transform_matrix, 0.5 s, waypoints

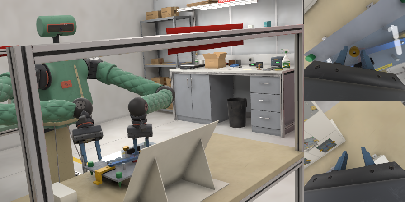R 770 -466 184, 46 -28 -84, -52 -85 0, 43. L 760 -158 109, 0 0 -100, -81 -58 0, 40. Base. Camera 1702 -1301 616, -59 78 -18, 80 59 -8
right matrix: 0.716 -0.525 0.461 0.770 -0.441 -0.851 -0.285 -0.466 0.542 0.000 -0.840 0.184; gripper: 0.043
left matrix: 0.583 -0.813 -0.003 0.760 -0.813 -0.583 0.001 -0.158 -0.003 0.002 -1.000 0.109; gripper: 0.040
base: 0.000 0.000 0.000

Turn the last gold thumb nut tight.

right matrix: 0.715 -0.525 0.461 0.770 -0.441 -0.851 -0.285 -0.466 0.542 0.000 -0.840 0.184
left matrix: 0.985 -0.170 0.002 0.760 -0.170 -0.985 0.007 -0.158 0.001 -0.007 -1.000 0.109
